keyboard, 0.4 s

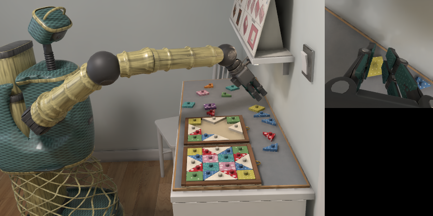R 348 548 1447, 59 79 17, 26 1 -96, 25. Base. Camera 629, -3 37 93, 100 9 0

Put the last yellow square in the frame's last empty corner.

> f16 s1 k1
